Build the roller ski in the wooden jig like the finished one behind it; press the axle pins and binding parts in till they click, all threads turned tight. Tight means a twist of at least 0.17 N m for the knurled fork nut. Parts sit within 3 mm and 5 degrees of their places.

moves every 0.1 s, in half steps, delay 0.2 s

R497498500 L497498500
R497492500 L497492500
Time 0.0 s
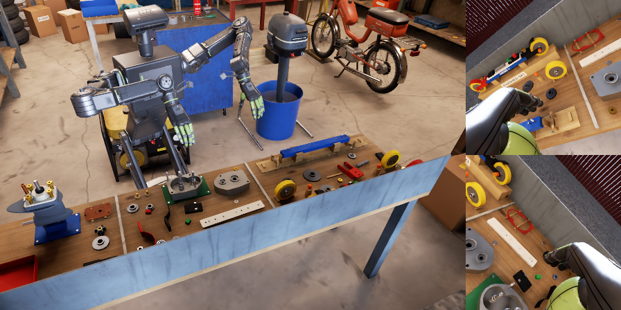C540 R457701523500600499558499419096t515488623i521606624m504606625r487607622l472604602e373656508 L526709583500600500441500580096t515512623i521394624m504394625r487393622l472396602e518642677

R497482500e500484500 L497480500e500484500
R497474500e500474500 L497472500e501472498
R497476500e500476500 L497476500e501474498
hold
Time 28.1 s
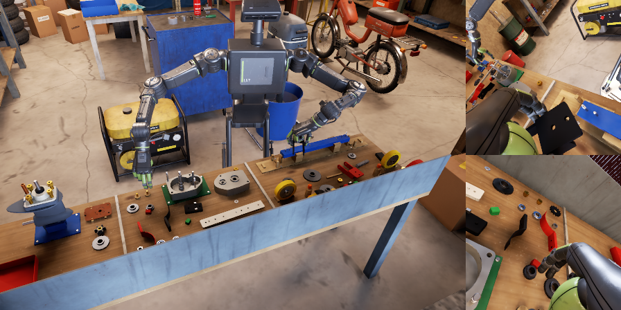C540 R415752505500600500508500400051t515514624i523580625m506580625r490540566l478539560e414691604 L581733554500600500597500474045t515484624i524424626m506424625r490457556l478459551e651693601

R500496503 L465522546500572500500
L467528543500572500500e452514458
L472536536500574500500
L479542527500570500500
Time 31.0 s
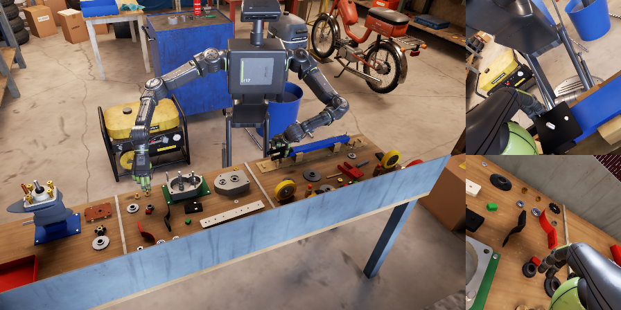C540 R414753505500600499508499400051t515514624i523580625m506580625r490540566l478539560e414692604 L569758567502600501537500407045t515484624i524424626m506424625r490457556l478459551e631706588

L500508503
L502508501
hold
Lt504473494
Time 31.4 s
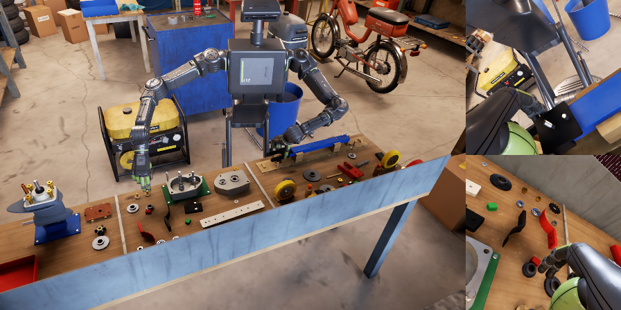C540 R414753505500600499508499400051t515514624i523580625m506580625r490540566l478539560e414692604 L569760567502600502537501407045t515484624i524424626m506424625r490457556l478459551e631707588

hold
hold
L500500503t501486498i499507499m500507498
L500498503t499500500i500501500m500500501
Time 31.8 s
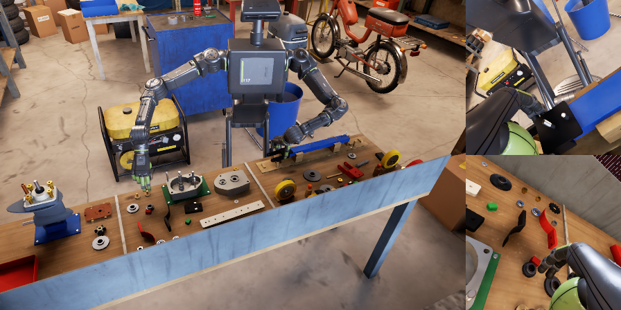C540 R414753505500600499508499400051t515514624i523580625m506580625r490540566l478539560e414692604 L569760567502600501537500407045t516484625i524424626m506424625r490457556l478459551e631707588

L500496503t499502500i500498500m500498500
L500494503t499504500i500495500m500495500
L502480501t499507500i500490500m500490500r500501502l500501501
L504460501500498500500t499501500i500497500m500497500l501502502e508480493
Re502494494 L516440499500486500500t499505500i500493500m500493500r500502506l501502505e524468498
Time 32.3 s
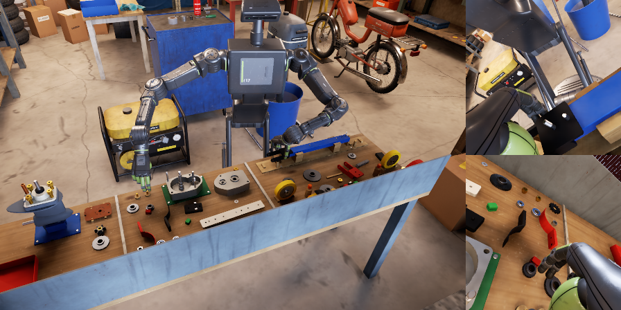C540 R414753505500600499508499400051t515514624i523580625m506580625r490540566l478539560e414692604 L569759567502600502537501407052t516488625i524421626m506421625r490457556l478459551e631706588

L531432496500472500500r500501504l500500504
L560444491500458500500i500496500m500496500l500500503
L588468487500450500500r500500502l500500502
L603484484500446500500r500500502
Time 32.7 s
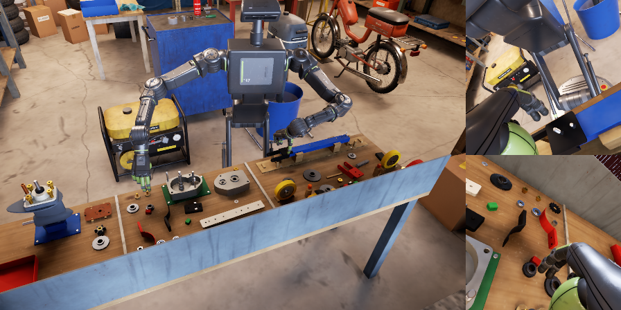C540 R414753505500600500508500400051t515514624i523580625m506580625r490540566l478539560e414691603 L573747566502600501550500413065t515493625i524413626m506413625r490459561l478460556e640699591

L606494483500446500500l500500502
L605498482498446499500r500500502
L603498481498446499500r500500502l501500502
L603498481499448502500r500500502
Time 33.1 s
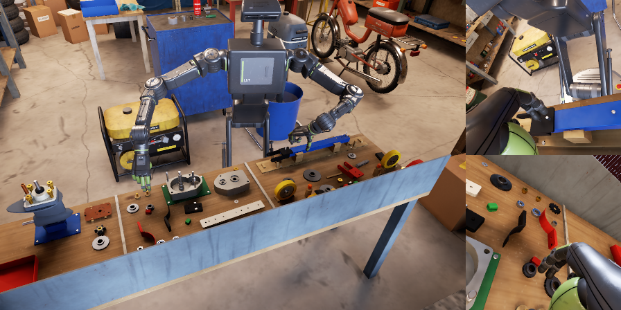C540 R414753505500600499508499400051t515514624i523580625m506580625r490540566l478539560e414691603 L595744563502600502580500440066t515494625i524413626m506413625r490459563l478460557e655695607

L603498484500448500500r500500502e536470558
L603498484498446499500e531468554
L605498482498446499500
L605498482498448499500
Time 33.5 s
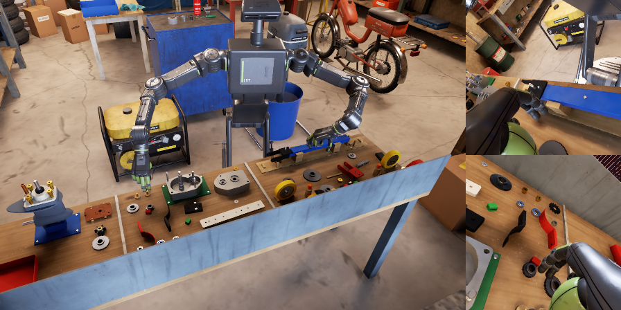C540 R414753505500600500507499400051t515514624i523580625m506580625r490540566l478539560e414691603 L617744558501600502597500476066t515494625i524413626m506413625r490459565l479461559e663689620

L605498482498448499500
L603500484498446499500
L601508484500446500500
L587528486497448500500
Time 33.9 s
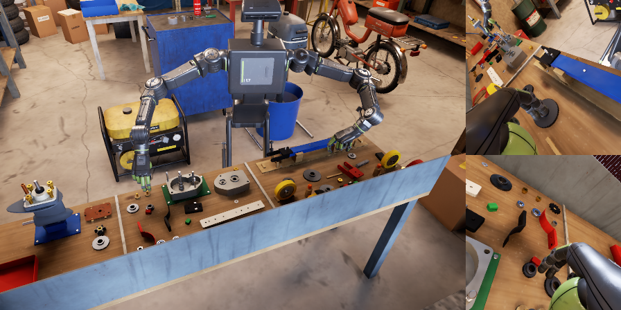C540 R414753505500600499508499400051t515514624i523580625m506580625r490540566l478539560e414691603 L640744554501600501599499516066t515494625i524413626m506413625r490459566l479461559e666685628

L570548488498450499500
L539556495498468499500
L513554500498488499500
L499534502498498499500
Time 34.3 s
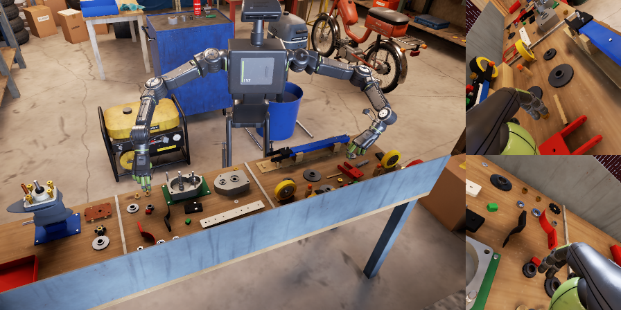C540 R415753505500600499508499400051t515514624i523580625m506580625r490540566l478539560e414691603 L657751551500600501585499552066t515494625i524413626m506413625r490459566l479461559e667685631

hold
hold
hold
hold
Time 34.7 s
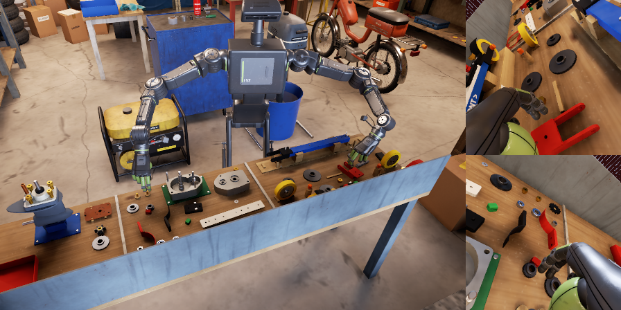C540 R415753505500600500508500400051t515514624i523580625m506580625r490540566l478539560e414691603 L658757551500600500584500554066t515494625i524413626m506413625r490459566l479461559e666687631

hold
hold
L497498500
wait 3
L493516492500502500500
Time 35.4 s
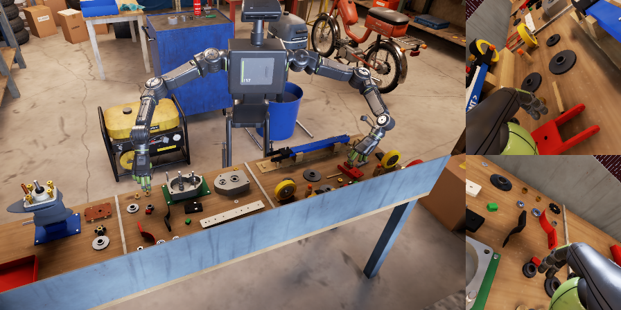C540 R415753505500600500508499400051t515514624i523580625m506580625r490540566l478539560e414691603 L657757551500600500584500554066t515494625i524413626m506413625r490459566l479461559e666687631

L489534484500504500500
L488546483e486526469
L491548485500502500500e485524471
L496540492
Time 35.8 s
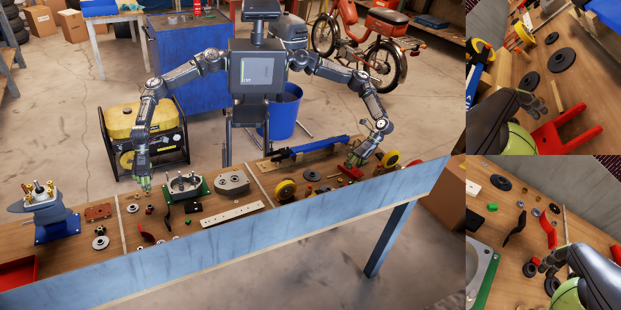C540 R415753505500600500508500400051t515514624i523580625m506580625r490540566l478539560e414691603 L655764548500600501585500552066t515494625i524413626m506413625r490459566l479461559e664691627

L498530499
L500514503
hold
hold
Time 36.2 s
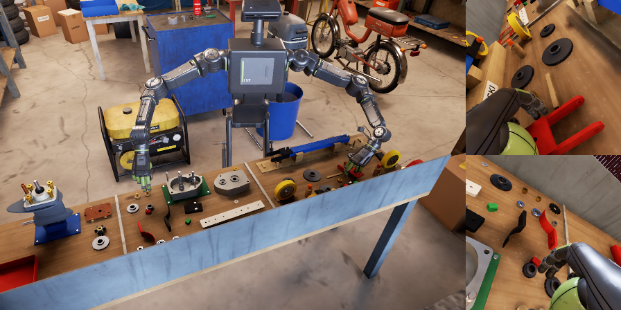C540 R415753505500600499508499400051t515514624i523580625m506580625r490540566l478539560e414691603 L655771547500600501586500551066t515494625i524413626m506413625r490459566l479461559e662695624

Lt500496500i500503500m500505500
hold
Li500503500m500505500
L499498502t500497500i500504500m500505500
Lt500496500i500504500m500505500
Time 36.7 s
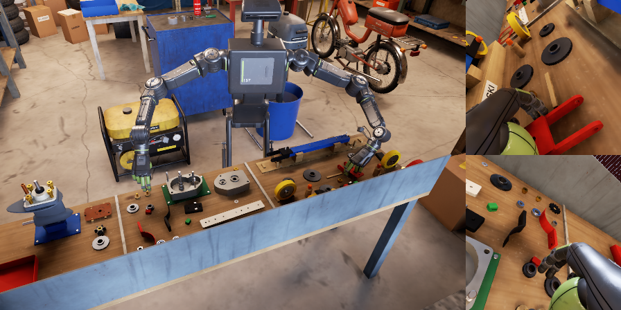C540 R414753505500600500508500400051t515514624i523580625m506580625r490540566l478539560e414691603 L655771547500600501586500552060t515491625i524415626m506417625r490459566l479461559e662695624

Li500504500m500505500
Lt500496500i500504500m500505500
Lt500496500i500505500m500505500
Lt500496500i500506500m500501500
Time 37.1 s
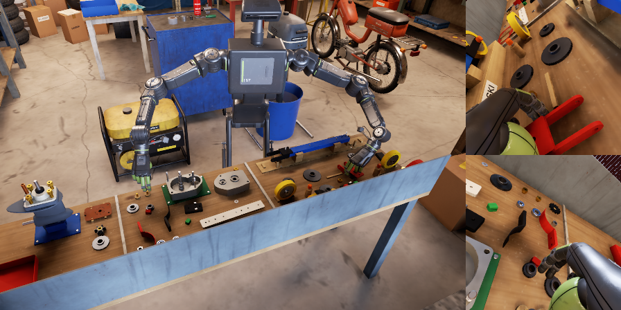C540 R415753505500600499508499400051t515514624i523580625m506580625r490540566l478539560e414691603 L655771547500600501586500552052t515487625i524419626m506422625r490459566l479461559e662695624

Lt500501500i500506500
Lt500499500i500502500m500502500
Lt501489499i499505499m500507499r500500499l500500499
Lt502478496i499509498m500511497r500500497l500500497
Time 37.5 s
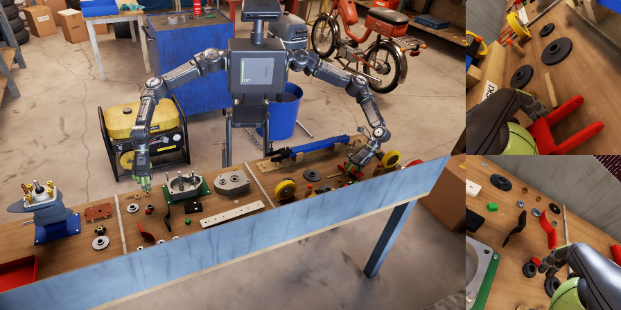C540 R415753505500600499508499400051t515514624i523580625m506580625r490540566l478539560e414691603 L655771547500600501586500552049t515488625i524424626m506423626r490459566l479461559e662695624

Lt502471494i499512497m499513496
Lt502473494r500500497
Lt502472494i498514497m499514496r500500497l501499498
Ll501499498
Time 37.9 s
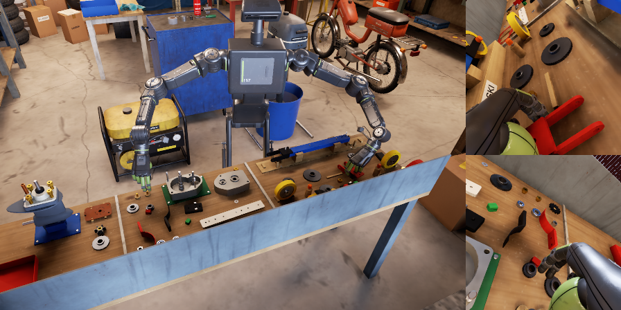C540 R415753505500600499508499400051t515514624i523580625m506580625r490540566l478539560e414691603 L655771547500600501586500552045t515485624i524425625m506425625r490459563l479461556e662695624

Lr500500497l501499498
Lt501472494l500500498
Lr500499497l500500498
hold
R499492502 L500496503r500499498l500499498
R499464502 L500482503
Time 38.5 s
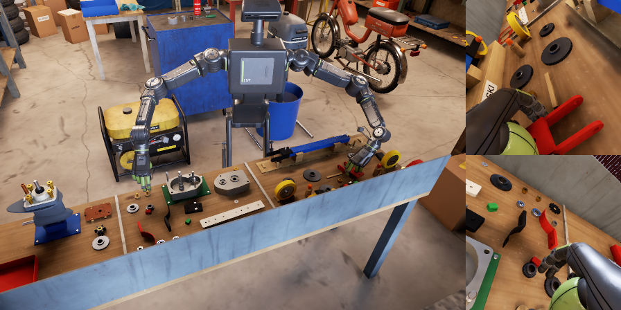C540 R415753505500600499508499400051t515514624i523580625m506580625r490540566l478539560e414691603 L655771547500600501586500552045t515485625i523425625m506425626r490459558l479460553e662695624

R502432501 L500462503r499499498
R500408503 L499442502
R500398503 L499428502
R499408502 L500420500
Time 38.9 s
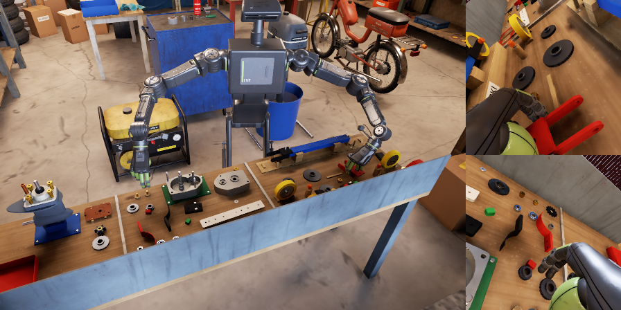C540 R415743505500600499508499400051t515513624i523580625m506580625r490540566l478539560e412687605 L655766547500600501586500552045t515485625i523425625m506425626r490458556l478459551e664691626

R500428500 L500418500
R500460500 L499428502
L500444503
R500498503 L499468502
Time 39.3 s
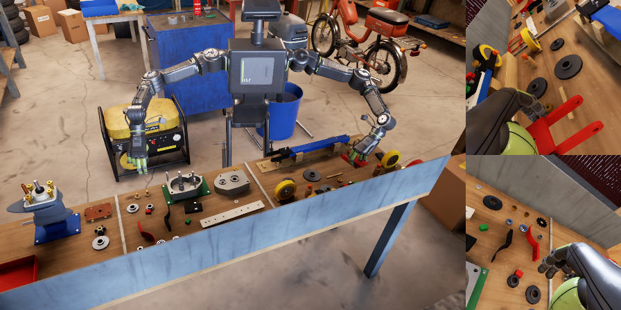C540 R414725505500600499507499400051t515513624i523580625m506580625r490540566l478539560e412682604 L655750547500600500586500552045t515485625i523425625m506425626r490458556l478459551e666685629

hold
hold
L500498503
hold
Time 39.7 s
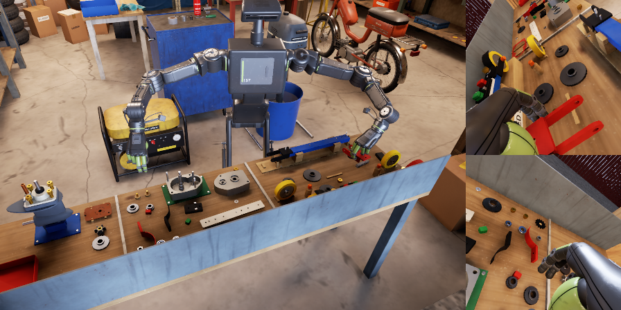C540 R415725505500600499507499400051t515513624i523580625m506580625r490540566l478539560e412682604 L655744547500600501586500552045t515485625i523425625m506425626r490458556l478459551e666684629

hold
B500501504
B500504517
Lt500472494r500499500 B499509534
B499514550
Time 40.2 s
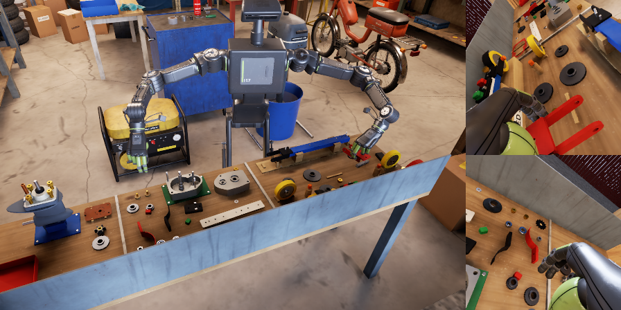C540 R418725503500600499509499400051t515513624i523580625m506580625r490540566l478539560e413682602 L657744549500600501585499553045t515485625i523425625m506425626r490458556l478459551e668684632

B499517560
B498518565
B498518565
B498516560
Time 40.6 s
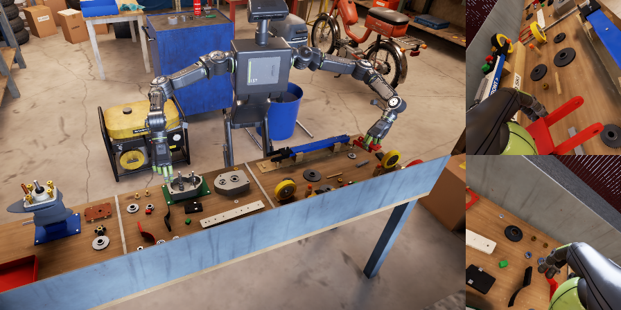C540 R453725486500600500526500403051t515513624i523580625m506580625r490540566l478539560e430682583 L681745573500600501574500567045t513485624i523425625m506425626r490457556l478459551e676684656

B499513548
B499509533
B500504516
hold
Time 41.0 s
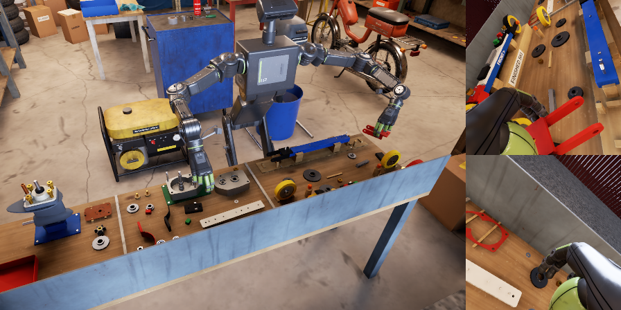C540 R485725477500600500540500408051t515513624i523580625m506580625r490540566l478539560e448682569 L697744597500600500563500577045t513485624i523425625m506425626r490457556l478459551e680684678

Lt503472494i500514498
hold
R500496503500498500500
hold
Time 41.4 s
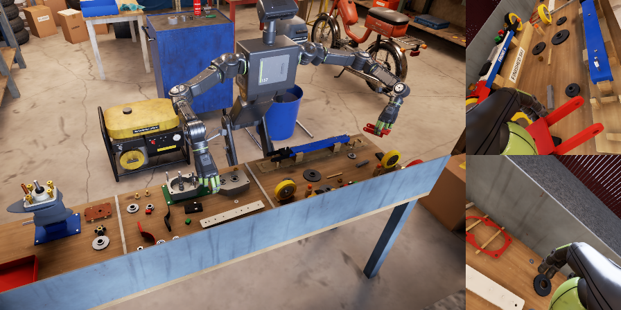C540 R485725476500600500541500409051t515513624i523580625m506580625r490540566l478539560e449682569 L697744597500600501563500578045t514485624i524425626m506425626r490457556l478459551e680684678

hold
hold
hold
R514518508 L486494505500528500500
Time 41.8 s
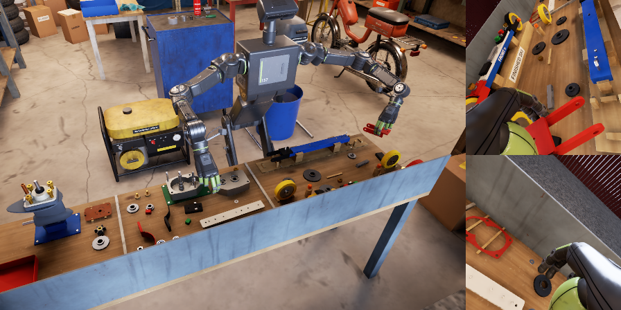C540 R485725476500600500541500409051t515513624i523580625m506580625r490540566l478539560e449682569 L697744597500600501563500578045t514485624i524425626m506425626r490457556l478459551e680684678

R532540517 L475492506500556500500
R544558521 L468492506500568500500
R550564523500502500500 L464490508500568500500
R553568526 L457490510500568500500
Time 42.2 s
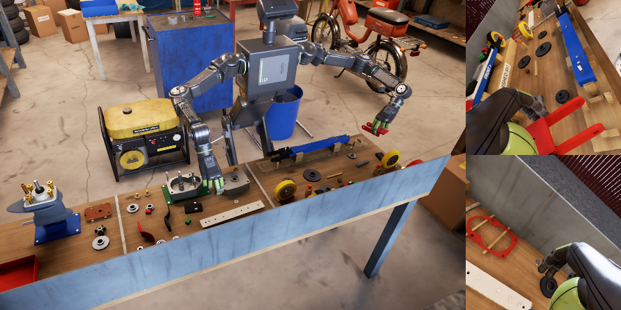C540 R491733479500600500541500409051t515513624i523580625m506580625r490540566l478539560e449685569 L693743598500600501585500553045t514485624i524425626m506425626r490457556l478459551e680687672

R553568526 L453488512500568500500
R550570523 L451488511500568500500
R543568520 L451488511500566500500t504472494i498514497m500515495e498500466
R529560515 L451488511500566500500
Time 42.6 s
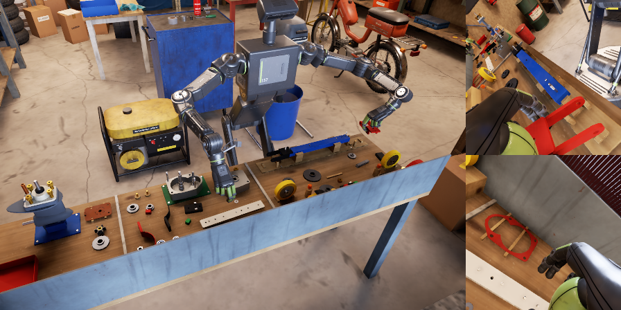C540 R503748483500600500541500409051t515513624i523580625m506580625r490540566l478539560e451690569 L684742600500600500600500504045t514485624i524425626m506425626r490457556l478459551e680689665

R513548510 L451488511500566500500
R502528504 L450492512500566500500
L450494512500566500500e499490469
L451498511501568498500e500476470
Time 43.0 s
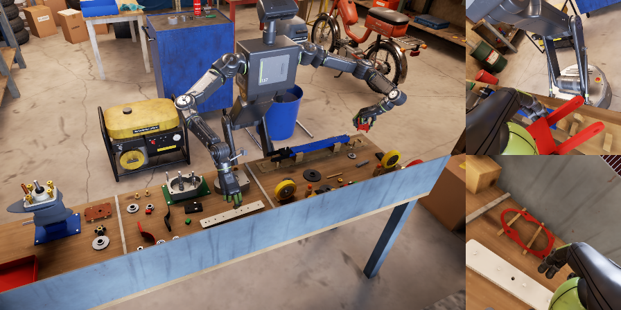C540 R507759485500600500541500409051t515513624i523580625m506580625r490540566l478539560e454695568 L673740602500600500590500456045t515486625i524425626m507425625r490457556l478459551e679689659

L454504510500568500500e500472467
L463518509500566500500e498474466
L475528506500562500500e495480464
L486538505500544500500e495492474
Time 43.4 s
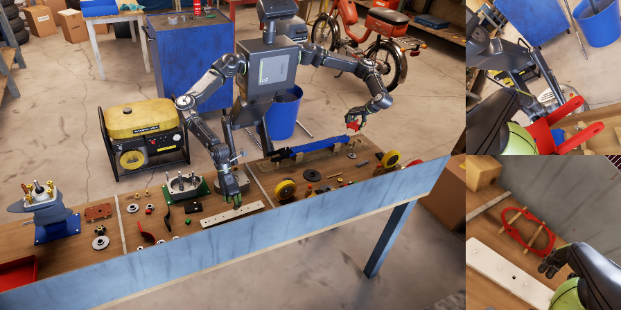C540 R507759485500600500541500409051t515513624i523580625m506580625r490540566l478539560e454695568 L664742604501600500557500418045t515486625i524425626m507425625r490457556l478459551e679684653

L495540504500524500500
L500526503
L500506503
hold
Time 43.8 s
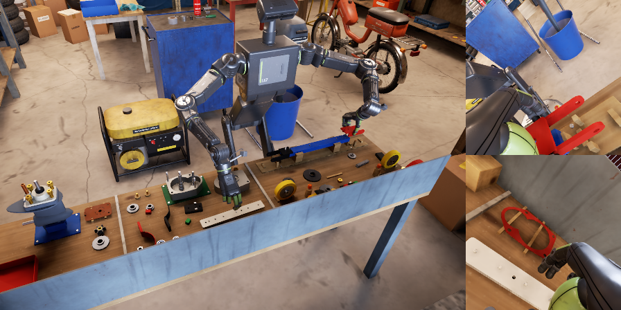C540 R507759485500600500541500409051t515513624i523580625m506580625r490540566l478539560e454695568 L662749604501600501536500407045t515486625i524425626m507425625r490457556l478459551e678684649

L499498502
L499498502500500500500
L496498505501502498500
L492498507501502496500
L494500505
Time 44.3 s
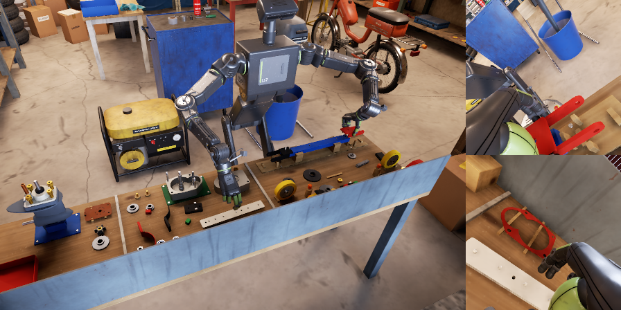C540 R507759485500600500541500409051t515513624i523580625m506580625r490540566l478539560e454695568 L662749604501600501536500407045t515486625i524425626m507425625r490457556l478459551e678684649

L498504503
L500506503
L502508501
L499508502
